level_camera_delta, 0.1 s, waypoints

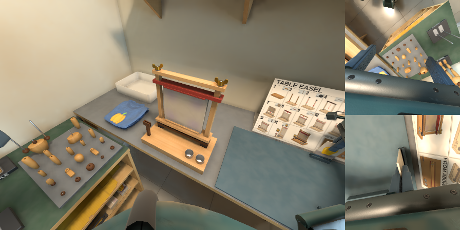R 681 469 323, 1 100 1, 51 -1 86, 2. L -340 167 122, 0 100 0, -99 0 -17, 110. Base. Camera 568, 0 66 75, 100 0 0

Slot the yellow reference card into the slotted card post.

R444463491499499501502 L500500500 B500500500
